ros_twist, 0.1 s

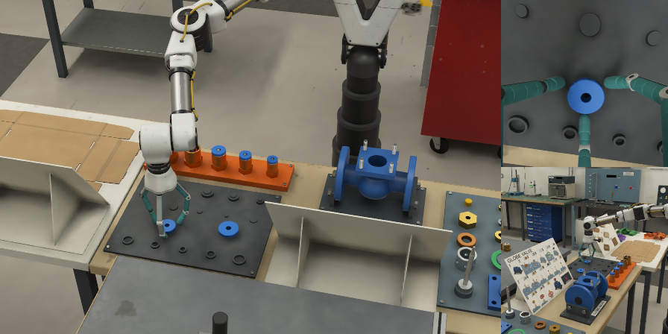R 678 -433 13, 1 0 -100, 34 94 1, 57, tips 0 -35 200, 30 18 200, -30 18 200. Base. Camera 2029 156 1445, -74 -19 -65, -24 97 -2

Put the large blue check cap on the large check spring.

twist: {linear: {x: 0.000, y: 0.000, z: 0.000}, angular: {x: 0.00, y: 0.00, z: 0.00}}
gripper: {position: 0.043}
thumb: {thumb_x: 0.000, thumb_y: 0.055, thumb_z: 0.000}
index: {index_x: -0.050, index_y: -0.029, index_z: 0.000}
middle: {middle_x: 0.049, middle_y: -0.029, middle_z: 0.000}
cmd_vel: {linear: {x: 0.000, y: 0.000}, angular: {z: 0.00}}
